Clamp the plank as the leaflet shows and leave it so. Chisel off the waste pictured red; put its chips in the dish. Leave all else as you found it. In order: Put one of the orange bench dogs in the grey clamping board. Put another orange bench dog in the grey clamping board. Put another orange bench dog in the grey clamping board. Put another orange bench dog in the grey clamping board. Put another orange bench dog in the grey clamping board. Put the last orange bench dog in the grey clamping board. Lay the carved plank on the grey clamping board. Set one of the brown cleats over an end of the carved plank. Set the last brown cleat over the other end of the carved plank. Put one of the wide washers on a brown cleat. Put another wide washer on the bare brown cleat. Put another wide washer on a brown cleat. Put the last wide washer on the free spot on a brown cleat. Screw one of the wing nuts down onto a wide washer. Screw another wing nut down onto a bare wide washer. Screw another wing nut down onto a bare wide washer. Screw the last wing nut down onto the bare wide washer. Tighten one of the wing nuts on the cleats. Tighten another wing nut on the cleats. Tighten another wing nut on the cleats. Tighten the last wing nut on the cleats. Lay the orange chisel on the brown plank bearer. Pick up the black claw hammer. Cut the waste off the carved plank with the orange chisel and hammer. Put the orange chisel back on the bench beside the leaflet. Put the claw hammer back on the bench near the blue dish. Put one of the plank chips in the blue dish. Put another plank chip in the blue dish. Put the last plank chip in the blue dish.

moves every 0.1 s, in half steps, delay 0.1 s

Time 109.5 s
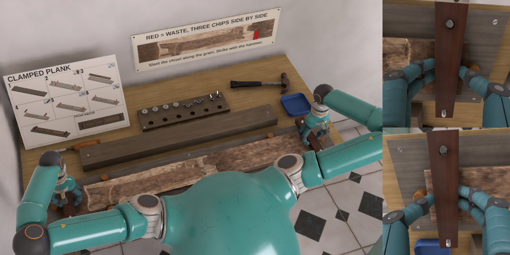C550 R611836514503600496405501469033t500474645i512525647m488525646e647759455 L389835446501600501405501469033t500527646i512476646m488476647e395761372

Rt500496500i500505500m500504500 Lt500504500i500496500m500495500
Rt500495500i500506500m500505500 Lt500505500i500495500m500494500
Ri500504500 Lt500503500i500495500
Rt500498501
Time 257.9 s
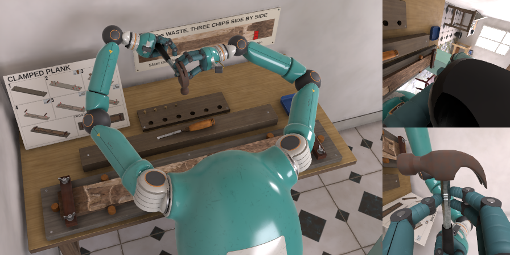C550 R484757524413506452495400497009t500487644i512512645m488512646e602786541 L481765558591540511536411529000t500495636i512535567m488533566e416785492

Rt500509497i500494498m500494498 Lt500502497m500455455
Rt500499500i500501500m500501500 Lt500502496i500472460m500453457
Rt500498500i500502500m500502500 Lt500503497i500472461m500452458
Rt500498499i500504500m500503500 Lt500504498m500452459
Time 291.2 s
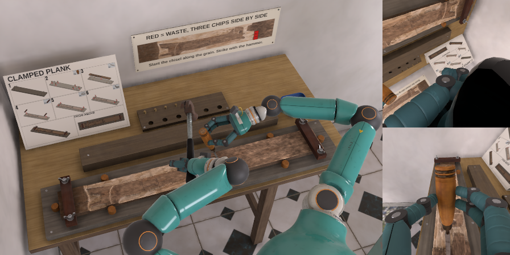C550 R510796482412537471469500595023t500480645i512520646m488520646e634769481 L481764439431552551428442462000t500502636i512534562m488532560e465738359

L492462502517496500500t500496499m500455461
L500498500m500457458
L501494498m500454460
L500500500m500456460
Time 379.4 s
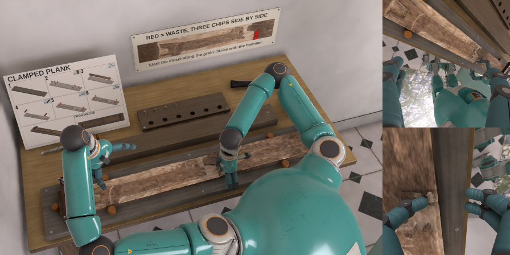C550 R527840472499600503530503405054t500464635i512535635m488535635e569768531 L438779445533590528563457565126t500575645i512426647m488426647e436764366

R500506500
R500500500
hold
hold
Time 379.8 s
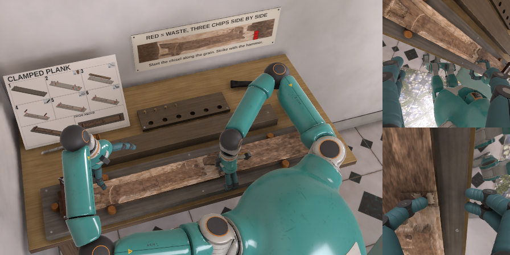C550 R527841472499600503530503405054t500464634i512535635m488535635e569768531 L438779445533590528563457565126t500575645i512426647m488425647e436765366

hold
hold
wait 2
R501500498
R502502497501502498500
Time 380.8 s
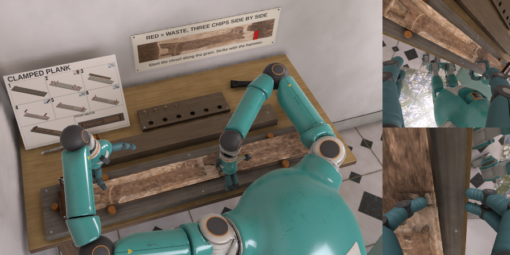C550 R527841471500600503530503405056t500462633i512535635m488535635e568768530 L438779445533590528563457565126t500575645i512426647m488425647e436764366

Rt500501501
hold
hold
R499506504t500503498i500498497m500498497
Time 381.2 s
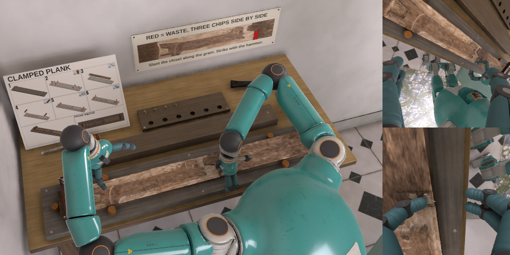C550 R527841471500600503530503405055t500463634i512535635m488535635e567768530 L438779445533590528563457565126t500575645i512426647m488425647e436764366

R497510508499498502500t500503500i500498500m500498500
R498512511t500505499i500497499m500497499
R497510508i500497500
R497508508t500503500i500497499m500497499
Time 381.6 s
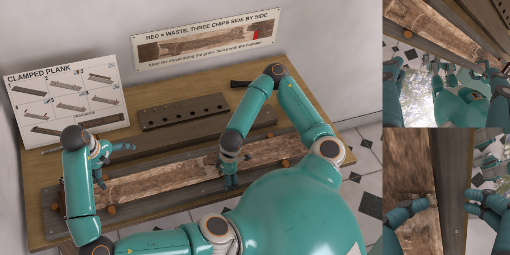C550 R527842472498600504530504405048t500468631i512533634m488533634e569769531 L438779445533590528563457565126t500575645i512426647m488425647e436764366

R498508506t500501501i500499499m500498499
R498506506t500501501i500498499m500498499
R498504506t500503498i500495496m500495496
R497504508t500504498i500494496m500494496
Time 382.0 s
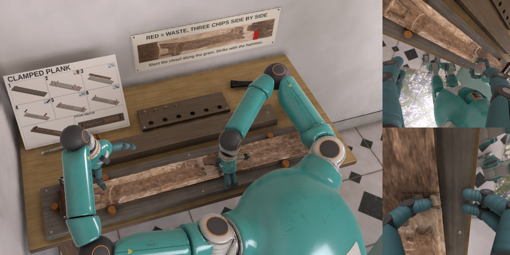C550 R526842473499600503530504405042t500471630i512530633m488530633e570770531 L438779445533590528563457565126t500575645i512426647m488425647e436765366

R497504508498500499500t500502499i500496497m500496497
R498500506t500504500i500496499m500496499
R498500506t500501501i500499500m500498500
R497500508t500503500i500498500m500497500
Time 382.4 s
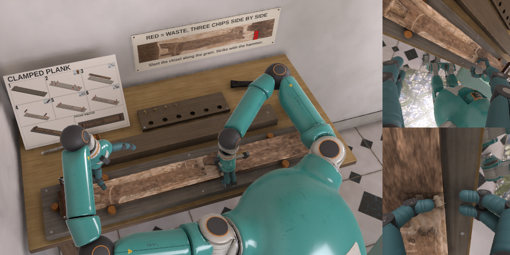C550 R526843475499600503531503405032t500475628i512525630m488525629e571770532 L438779445533590528563457565126t500575645i512426647m488425647e436765366

R497500508t500501500m500499500
Rt500503500i500497500m500498500
R501500503i500497500m500497500
Rt500501500i500498500m500498500
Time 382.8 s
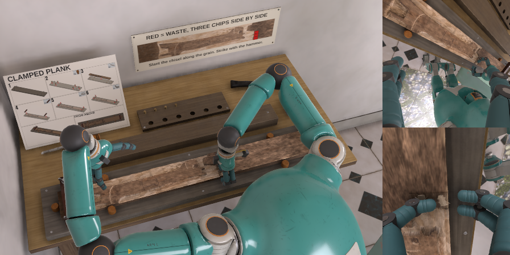C550 R525843476499600503530503405028t500478628i512523630m488523629e571770532 L438779445533590528563457565126t500575645i512426647m488425647e436764366

Rt500502500i500497500m500497500
Rt500503500m500497500
Ri500497500
Rt500503499i500497499m500497499
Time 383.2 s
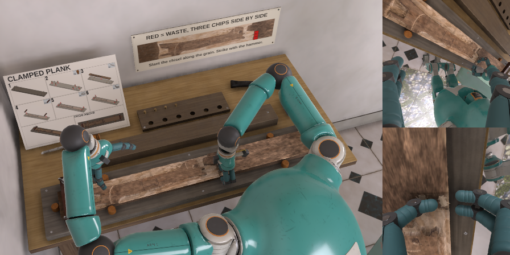C550 R526843476499600503530503405022t500480628i512520630m488519629e571770532 L438779445533590528563457565126t500575645i512426647m488425647e436764366

Rt500503499i500497499
Rm500497500
Rt500502500i500498500
Rt500500502i500499502m500499502
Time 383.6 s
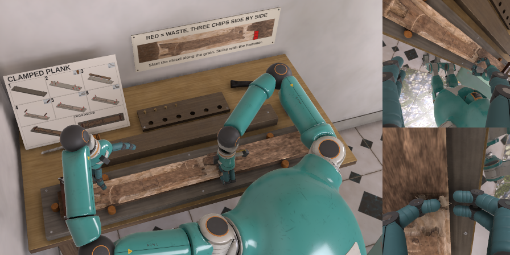C550 R526843476499600503530503405016t500483627i512517629m488516629e571770532 L438779445533590528563457565126t500575645i512426647m488425647e436764366

Rt500502502i500497502m500497502
Rt500503501i500497501m500497501
Rt500503501i500495500m500495500
Rt500503501i500495500m500495500
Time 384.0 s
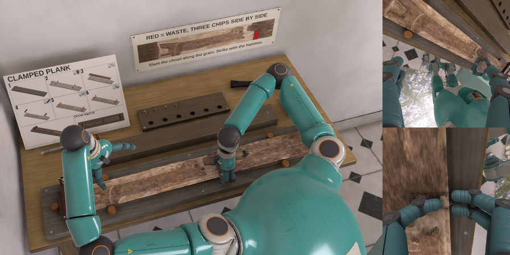C550 R526842476499600503530503405011t500486629i512514630m488514630e572770532 L438779445533590528563457565126t500575645i512426647m488425647e436764366

R500502500t500503501i500495500m500495500
Rt500503501i500495500m500495500
Rt500498501i500501500m500495500
Rt500499500i500499500m500499500
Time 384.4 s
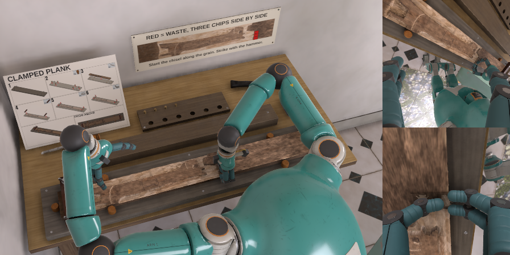C550 R525842476499600503530503405005t500488629i512510631m488509631e572770532 L438779445533590528563457565126t500575645i512426647m488425647e436764366

Rt500502498i500498498m500498498
hold
Rt500503499i500497499
hold
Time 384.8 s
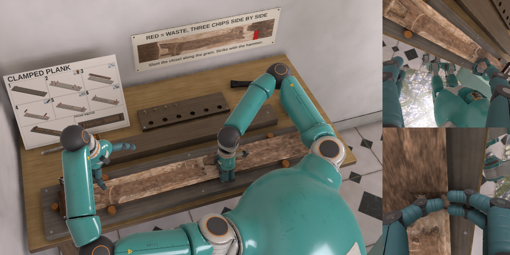C550 R525842476499600503530503405005t500488629i512509630m488509630e571770532 L438779445533590528563457565126t500575645i512426647m488425647e436765366

Rm500497499
hold
R499502502
R499494502
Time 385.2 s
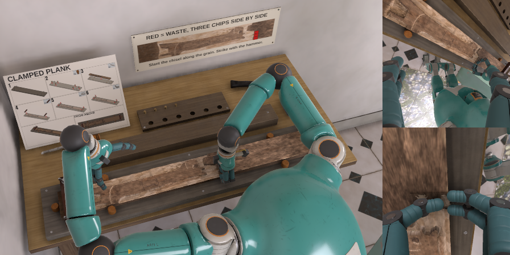C550 R525842476499600503530503405004t500488629i512509630m488509630e571770532 L438779445533590528563457565126t500575645i512426647m488425647e436764366

R497484501
R493472500
R487462501
R480456501
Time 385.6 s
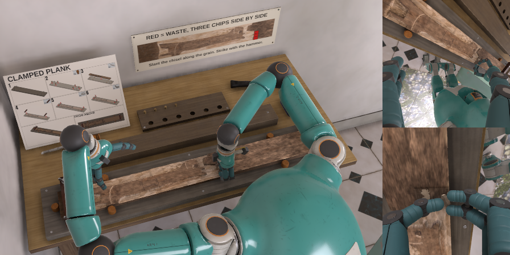C550 R524837476499600503530503405003t500488629i512509631m488507630e572767532 L438779445533590528563457565126t500575645i512426647m488425647e436765366

R474456502
R482472502
hold
R500500500
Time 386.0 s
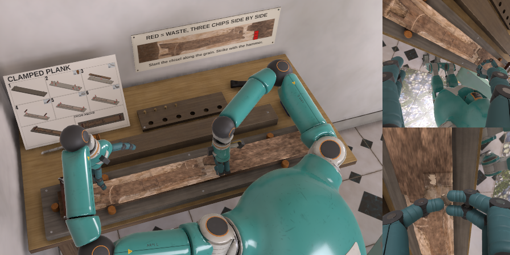C550 R520831477499600503530503405003t500488629i512509631m488507630e571764530 L438779445533590528563457565126t500575645i512426647m488425647e436764366

hold
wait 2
R516500518
R534500542e556496521
R551500564
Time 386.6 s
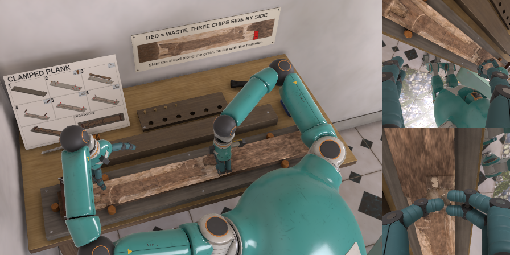C550 R524831481499600503530503405003t500488629i512509631m488507630e576764533 L438780445533590528563457565126t500575645i512426647m488425647e436765366

R564498577
R568498585
R568498585
R566498584e616504504
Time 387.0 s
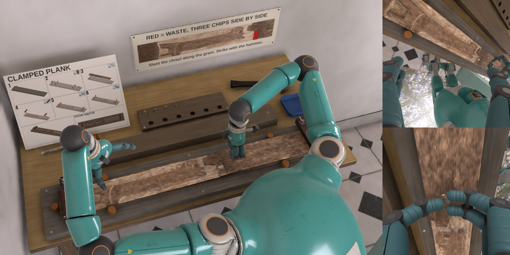C550 R538830498499600503530503405003t500488629i512509631m488507630e601766538 L438779445533590528563457565126t500575645i512426647m488425647e436765366

R568498585e614500493
R570500586e611500483
R570500586
R568498585
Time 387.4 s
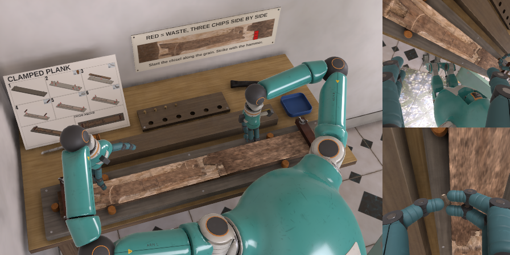C550 R552830517499600503530503405003t500488629i512509631m488507630e625767535 L438780445533590528563457565126t500575645i512426647m488425647e436765366

R569498583
R569498583
R569498583499500497500
R568500585
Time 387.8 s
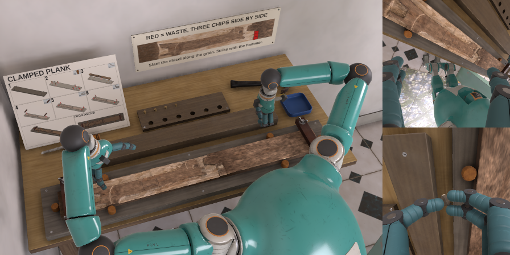C550 R567830535499600503530503405003t500488629i512509631m488507630e642768528 L438779445533590528563457565126t500575645i512426647m488425647e436765366

R568500585
R570498586
R569498583
R569500583
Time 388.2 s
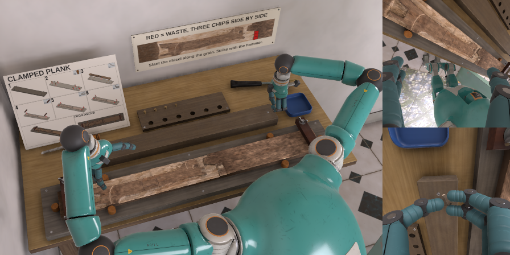C550 R582830554499600502530502405003t500488629i512509631m488507630e651768522 L438779445533590528563457565126t500575645i512426647m488425647e436765366

R568500585
R568498585
R564498573
R540502515
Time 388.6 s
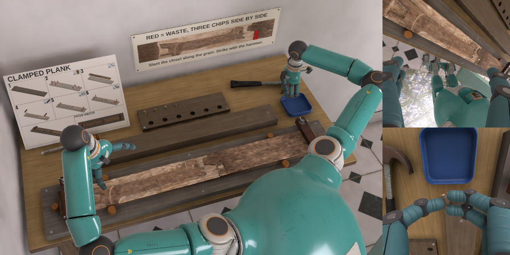C550 R596829572499600502530502405003t500488629i512509631m488507630e653769521 L438779445533590528563457565126t500575645i512426647m488425647e436765366

R516510462502500501500
R519530462
R533548491
R536546515
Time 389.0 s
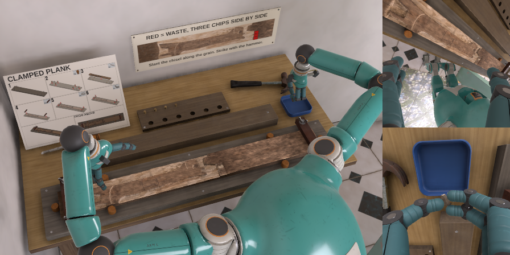C550 R602835567499600503530503405003t500488629i512509631m488507630e658767516 L438779445533590528563457565126t500575645i512426647m488425647e436765366

R529530525
R515514517
hold
R500500500
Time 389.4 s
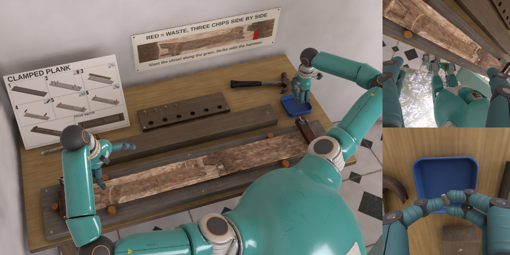C550 R606839570499600503530503405003t500488629i512509631m488507630e658768516 L438779445533590528563457565126t500575645i512426647m488425647e436765366

hold
R500502500
R500516500
R500528500
R500532500
R500528500t500503499
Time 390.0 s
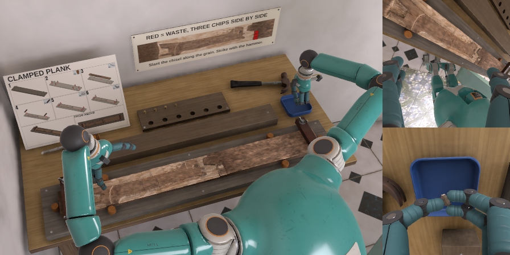C550 R606843570499600503530503405003t500488629i512509631m488507630e658768516 L438779445533590528563457565126t500575645i512426647m488425647e436765366

R500518500t500502499i500499499m500501500
Rt500499500i500502500m500505501
Rt500497500i500504500m500507501
Rt500496501i500505500
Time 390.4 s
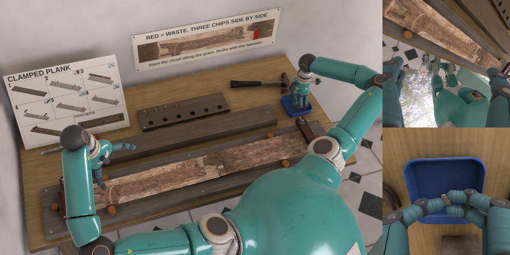C550 R606847570499600503530503405005t500488629i512510631m488509630e657769517 L438779445533590528563457565126t500575645i512426647m488425647e436765366

Rt500497500
Rt500499500i500502500
hold
Rt500497500i500503500m500503500
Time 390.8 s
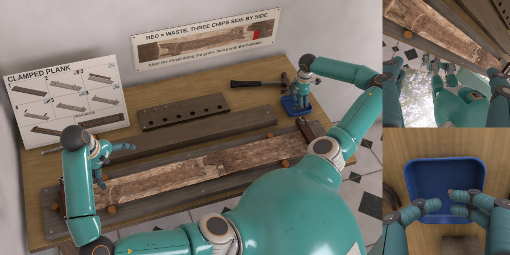C550 R606847570499600503530503405012t500485629i512514631m488514631e657769517 L438779445533590528563457565126t500575645i512426647m488425647e436765366

hold
Ri500502500
hold
Rt500497500i500503500m500504500
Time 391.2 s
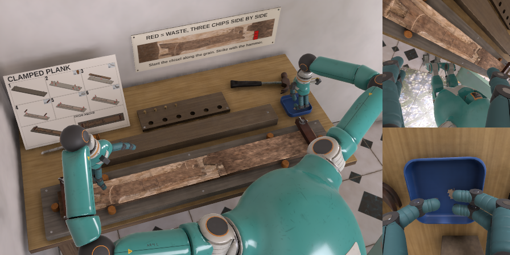C550 R606846570499600503530503405017t500482629i512517631m488516631e657769517 L438779445533590528563457565126t500575645i512426647m488425647e436765366

hold
R499500502
hold
Rt500497501i500503500m500503500
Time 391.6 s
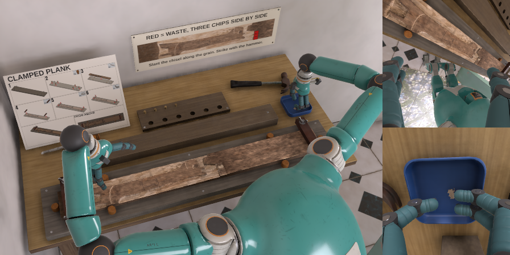C550 R605846570499600503530503405023t500480629i512519631m488520631e657769517 L438779445533590528563457565126t500575645i512426647m488425647e436765366

R500498500
Rt500497500
hold
Rt500497500i500503500m500503500
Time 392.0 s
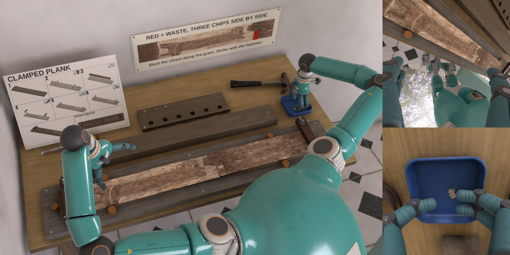C550 R605846570499600503530503405029t500477630i512522631m488522631e657769517 L438779445533590528563457565126t500575645i512426647m488425647e436765366

Rt500497500
hold
R500498500
Rt500497500i500503500m500503500
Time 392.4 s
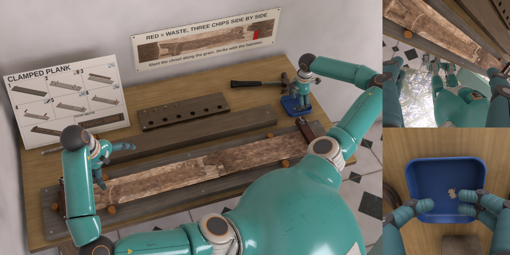C550 R605846570499600503530503405034t500474630i512525631m488525631e657769517 L438779445533590528563457565126t500575645i512426647m488425647e436765366

Rt500497500i500503500
R499498502
R501496503t500496500i500505500m500504500
R500496500t500497500i500503499
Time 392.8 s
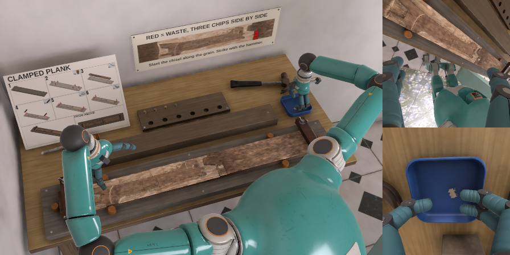C550 R605846571498600503530503405040t500471629i512528631m488528631e657769517 L438779445533590528563457565126t500575645i512426647m488425647e436765366

R500494500t500495503i500506502m500506502
R500494500t500498500i500502500m500502499
R500492500t500495505i500506506m500506505
R500490500
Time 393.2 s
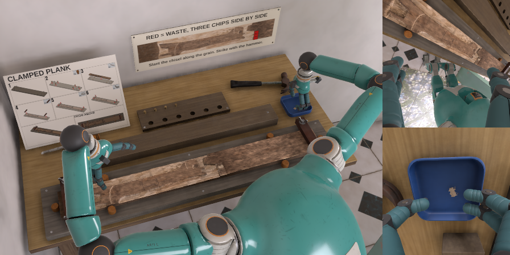C550 R605844571499600503530503405049t500466631i512533633m488532632e657769517 L438779445533590528563457565126t500575645i512426647m488425647e436765366

R497482498t500497503
R495474494i500501501
R493474493
R493478493
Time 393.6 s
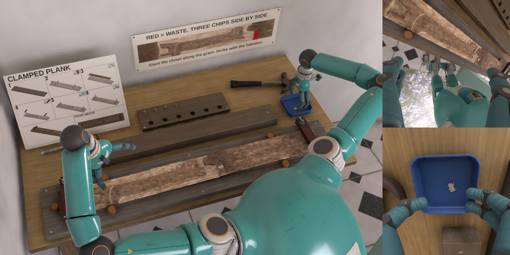C550 R604839570498600503530503405056t500463635i512537637m488537636e658768516 L438779445533590528563457565126t500575645i512426647m488425647e436765366

R496486495t500499501
hold
hold
hold
R490480490t500501499i500499499m500499499
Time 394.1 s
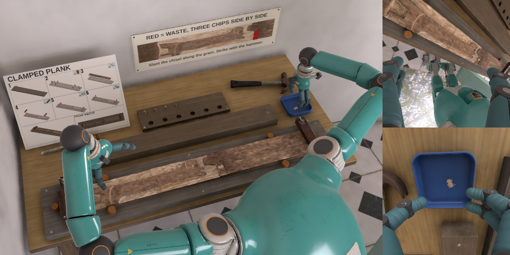C550 R604838569499600503530503405057t500462635i512537637m488537636e658768516 L438779445533590528563457565126t500575645i512426647m488425647e436765366

R475460476
R455458455
R438470438
R426484431
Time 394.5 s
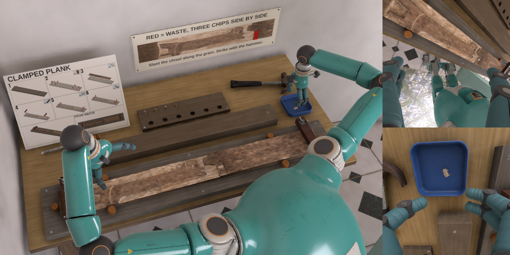C550 R597830562499600503530504405055t500464635i512535636m488536636e658767516 L438779445533590528563457565126t500575645i512426647m488425647e436765366

R421496427
R421500424
R421500424
R421500427
